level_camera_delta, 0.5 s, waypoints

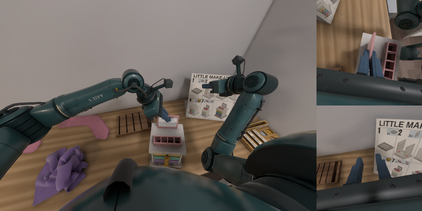R 239 283 432, -28 55 79, 94 0 33, 29. L 39 342 279, 56 83 -2, -5 1 -100, 4. Base. Head -15 44. Camera 588, 0 69 72, 100 0 0

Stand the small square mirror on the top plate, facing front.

R501501499 L500510500500500501496 B500500500 E501500
